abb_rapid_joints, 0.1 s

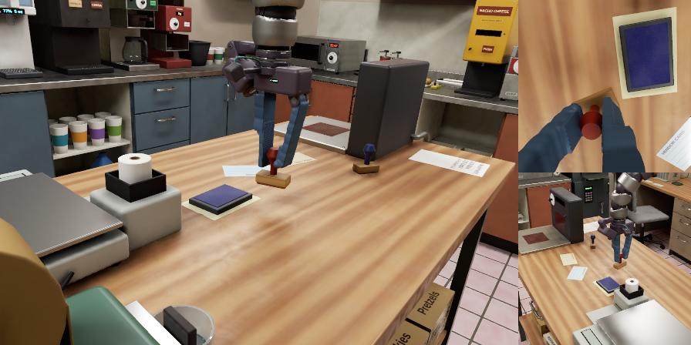R joints 44 22 -5 14 4 19 68, 526 -384 102, -2 0 -100, 97 -24 -2, 24. Torso joints 369. Camera 267 313 361, 34 -87 -36, -92 -39 7
MoveAbsJ [43.7,22.1,-5.2,14.3,3.9,19.2,67.8], vmax, fine, tool0;
g_MoveTo 24.3;
Set_torso [369.0];

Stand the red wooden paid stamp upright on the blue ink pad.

MoveAbsJ [41.9,24.0,-5.8,11.0,3.5,21.4,71.7], vmax, fine, tool0;
g_MoveTo 15.4;
